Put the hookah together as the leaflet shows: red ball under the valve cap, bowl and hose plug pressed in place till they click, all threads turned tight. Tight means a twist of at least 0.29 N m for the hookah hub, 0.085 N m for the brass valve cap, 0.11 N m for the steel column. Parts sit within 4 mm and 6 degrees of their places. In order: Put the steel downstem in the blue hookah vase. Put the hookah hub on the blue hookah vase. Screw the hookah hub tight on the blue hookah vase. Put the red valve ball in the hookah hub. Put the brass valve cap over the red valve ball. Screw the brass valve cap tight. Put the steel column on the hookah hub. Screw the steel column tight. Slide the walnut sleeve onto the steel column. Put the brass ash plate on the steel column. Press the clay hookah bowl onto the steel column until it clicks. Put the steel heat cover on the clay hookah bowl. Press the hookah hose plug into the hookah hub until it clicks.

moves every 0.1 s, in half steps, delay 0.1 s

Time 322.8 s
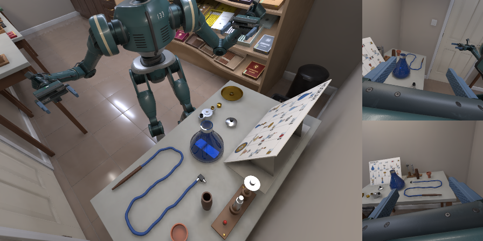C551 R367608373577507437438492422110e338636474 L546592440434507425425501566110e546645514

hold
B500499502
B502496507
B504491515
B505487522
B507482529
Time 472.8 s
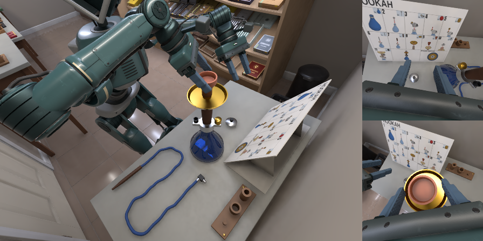C551 R510578351556582494488501401080e429548301 L545607382535578447416500445048e521595480

R482460503 L493552512502494500500
R476446501 L491558512502494502500
R472442496 L491562512502494502500
R471448488500502500500 L493564512504492502500
R474464471500504498500e466494494 L491562512
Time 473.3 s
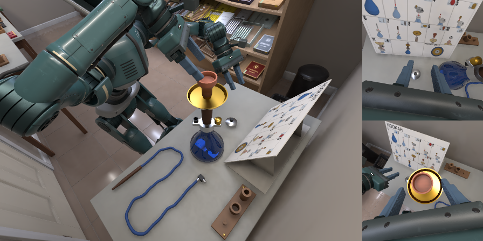C551 R504565350557582494488501401080e425545301 L542622385537579451420500440039e520602483

R477484451498508496500 L491562512502494500500
R478508431498510496500 L491562512502494500500
R481528417498510496500 L493562510502494502500
R483550411498512496500 L493564510502494502500
R485562417498512496500 L493562510502494502500
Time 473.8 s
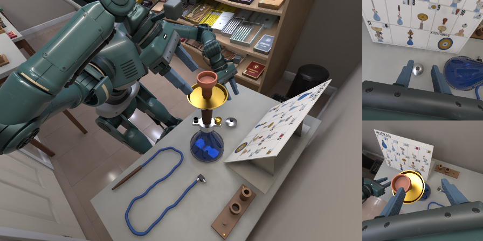C551 R498569331559580488479500402080e413554294 L540639388538580455423500436039e517610487

R486574427498510496500 L493562510502494502500
R488584433498508498500 L493562510502494500500
R487590437498508498500 L494560508502496500500
R489592441500508496500 L494554508502496502500
R489588443500508496500 L496544508502496502500
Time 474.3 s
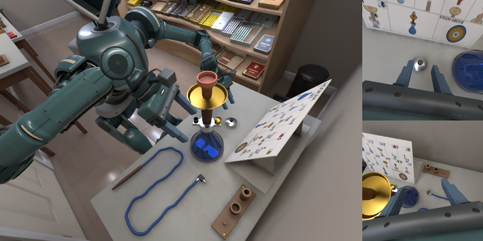C551 R495592313561578482471500404080e399570288 L538655390539582458426500432039e513617489

R489580447498508498500 L496536506
R492560462 L498526504500498500500
R495538478500504500500 L500514502500498500500
R499516490 L500506502
hold
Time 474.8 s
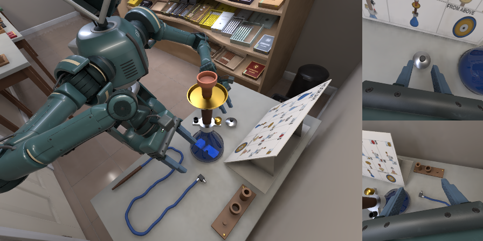C551 R494605304560577479466500406080e392577288 L538661391540582459428501431039e512620489

R500500500
hold
L502502498
L509514490e502498492
L513528485
L517536481
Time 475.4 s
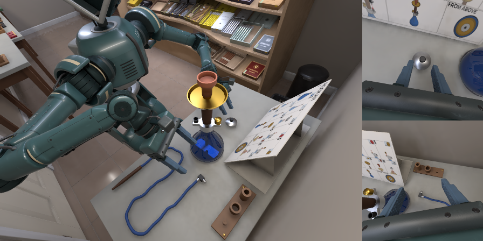C551 R494605304560577478466500406080e392577288 L539664390540582459428500431039e512620487

L517538481
L517534483
L515530485
L511522489
L506514492
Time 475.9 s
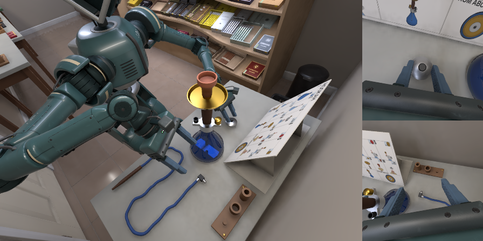C551 R494605304560577479466500406080e392577288 L543673385540582459428500431039e511624482

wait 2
L500500500
hold
L500500500500500500461
L500500500
hold
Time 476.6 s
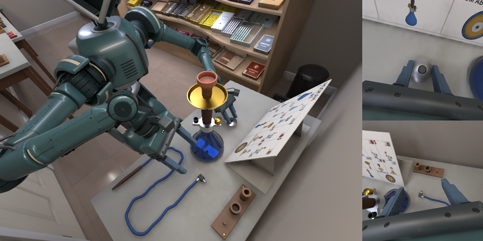C551 R494605304560577479466500406080e392577288 L544674385540582459428501431034e511624482

hold
hold
hold
hold
hold
L500488500
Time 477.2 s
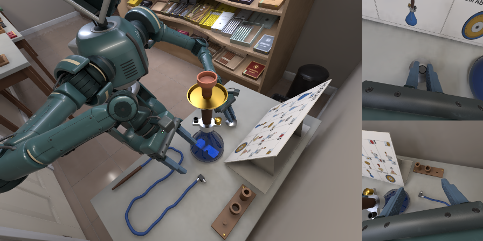C551 R494605304560577479466500406080e392577288 L544674385540582459428501431016e511624482

L500474500
L500450498
L496430496
L490412491500502500500
L487404485500504500500
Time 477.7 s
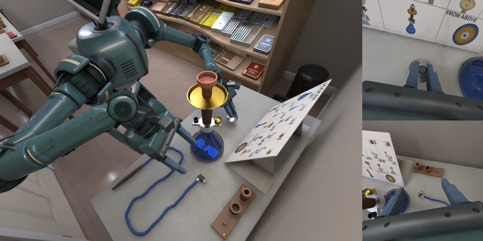C551 R494605304560577479466500406080e392577288 L543659384540582459427501431016e514619482

L485396481500506500500
L481394481500506500500e523448477
L479392481500506500500
L481392481500506500500
L481394479500506502500
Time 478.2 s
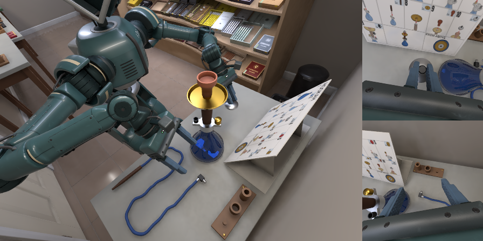C551 R494605304560577478466500406080e392577288 L538630379537582457424501435016e520605475

L481394479500506500500
L481394481500506500500
L481394481500506500500
L481394481500506500500
L479394479500506500500
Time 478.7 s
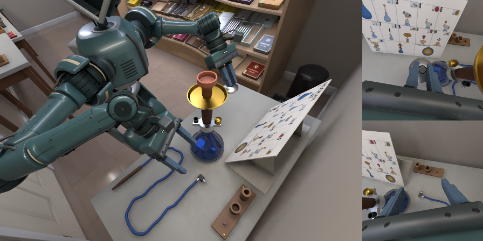C551 R494605304560577478466500406080e392577288 L533601374535582455420501440016e522590465

L477400477500508500500
L473404473500510500500
L468408466500510500500
L462414462500510500500
L458420460500512500500
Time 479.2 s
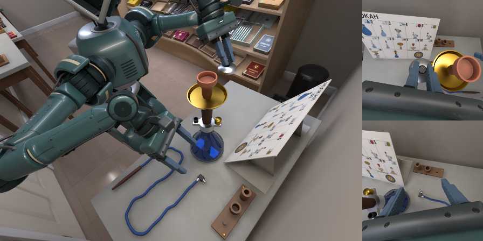C551 R494605304560577478466500406080e392577288 L525576365531583453415501447016e519572453

L460430460498514500500
L470450468498510498500
L479468481498506500500
L490484491
hold
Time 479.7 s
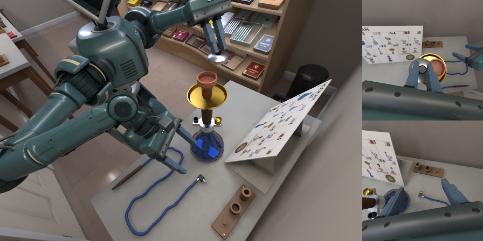C551 R494605304560577478466500406080e392577288 L518563358527582450411501454016e515564445

hold
L491504489
L479508477500500498500
L470514464
L464516458
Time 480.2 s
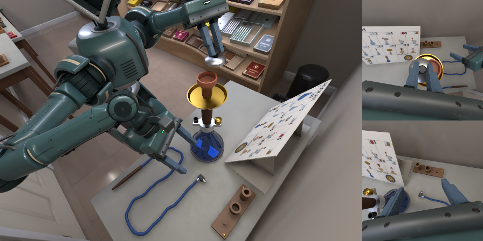C551 R494605304560577478466500406080e392577288 L514565354528582450411501454016e513563441

L472516468
L483516483
L494520494
L498522498
L500520500
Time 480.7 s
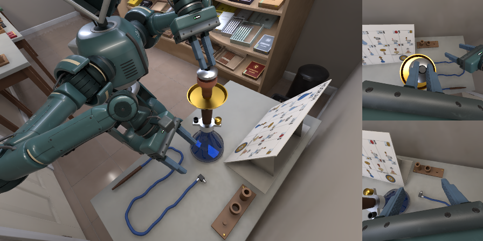C551 R494605304560577479466500406080e392577288 L510570349528582450411501454016e512565438

L500514500502500500500
L500508500
hold
hold
L500504500500500500523
hold
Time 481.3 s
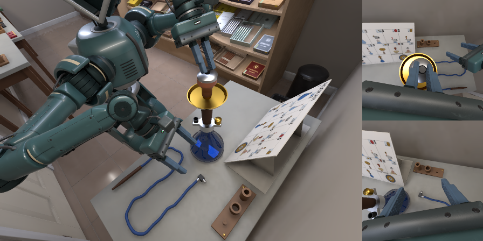C551 R494605304560577478466500406080e392577288 L510572349528582450411502454016e513566438

hold
hold
hold
hold
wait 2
R502512504500504502460 L498488504
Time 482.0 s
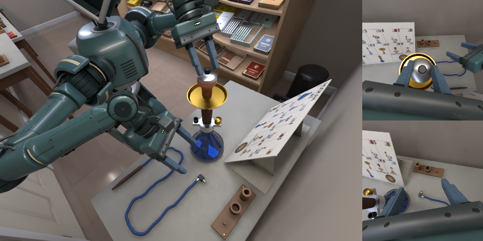C551 R494605304560577479466500406080e392577288 L510572349528582450411502454039e513567438

R504526506502508506460 L495474510
R505536510504512508460e528484500 L491456520
R507542510503514510464 L489442525
R507544512505514510500 L492442534498506498500
R505548512505516510500 L500458538494510498537e510478541
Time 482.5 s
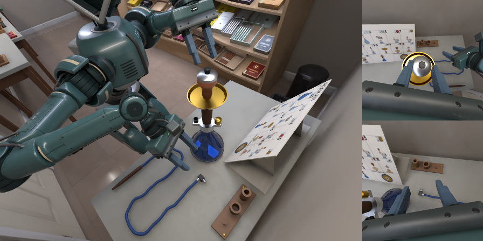C551 R495614306553581475458500409047e400574288 L508562353528582450411502454039e512560440

R505548512505516510500 L514486545488518495500e529508564
R505546512505514510500 L525512551484526493500e542548578
R507546512505514510500 L539540560478534493500e549592595
R507546512506514508500 L545558563474540495500
R505546512506512508500 L547570563472542496500
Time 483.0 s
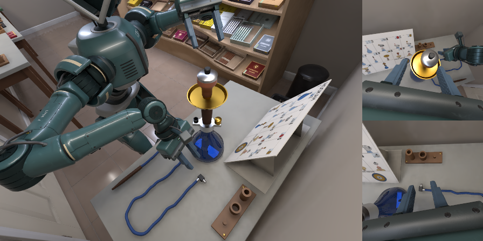C551 R497627310541587473445500416034e410574288 L514564367518572433403501476074e522576463

R503546512506512508500 L543572556470542496500
R505546510506512508500 L536576544470542498500
R505546510506512506500 L528578532472542500500
R503546510506510506500 L521584517474540505500
R503546510506510506500 L514586505474540507500
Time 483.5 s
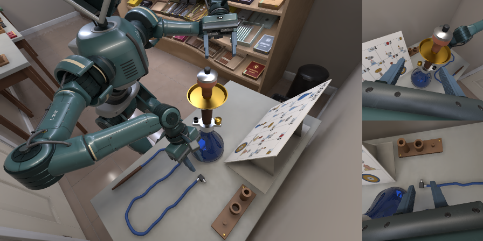C551 R498639313532591474436500423034e419576289 L523584380487550414401500515076e518608483

R503546510506510506500e530504506 L507590490474540507500
R504546508506510506500 L499592476473538509500
R505544510506510504500 L492596464475538509500
R503542510506510504500 L488598455477536511500
R504538508506508504500 L485600449479536513500
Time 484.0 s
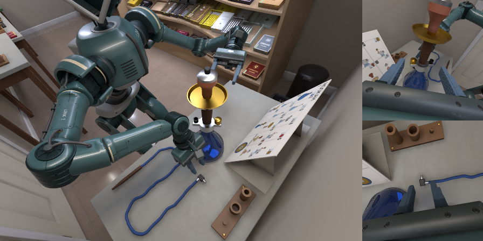C551 R499652316524594476429500430034e426579290 L524609374453526416413500549076e509628474

R504532506506508504500 L483598449479536513500
R502524504 L485588453483532513500
R502516504502504502500 L490578461487528511500
R502512504 L492564468489522509500
R502508502502502500500 L493550476492516508500
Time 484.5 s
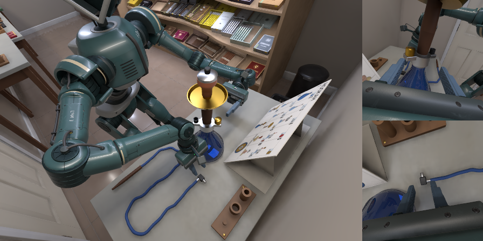C551 R500659317520596478425500434034e430581291 L520632362427505431431500573076e506628450

R500506502 L497532486496510506500
L498514494
L500504498500502500500
hold
hold
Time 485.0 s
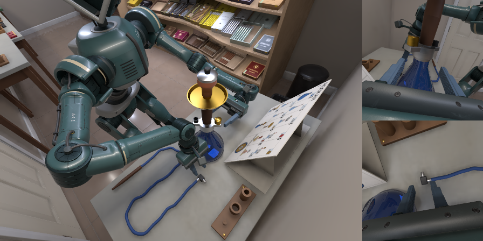C551 R500660317520596479425501434034e430582291 L519637360423500437437501577076e505623442

hold
R502520494500500502500 L489504489502498500500
R505540490 L477508477
R507550488500500502500 L469510472
R509548490e520514507 L469506474
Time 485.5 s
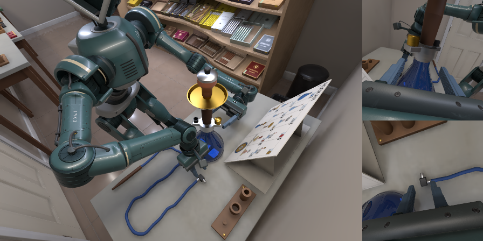C551 R501665316519596479425500434034e432585292 L516639356423500436436500577076e504626442

R509544490 L471506476
R509540490 L471508476
R504532492 L473506477
R502520494 L475506479
R502508498 L483504485
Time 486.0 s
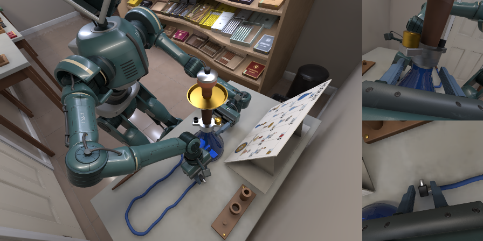C551 R503676314518596479424500435034e435588293 L508640350423500436436500577076e500629440

L488502491
hold
R500500500
hold
hold
R500500500500500500466 L500500500500500500460
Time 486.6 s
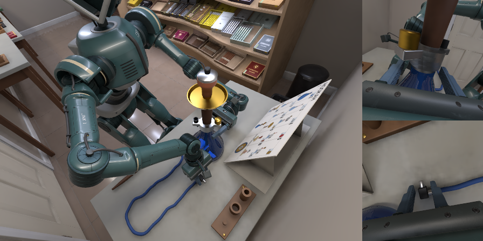C551 R503676314518596479424500434034e435589294 L506641348423500436436500577076e500630440

L500500500500500500460
L500500500500500500460
L500500500500500500460
L500500500500500500460
L500500498500498500490
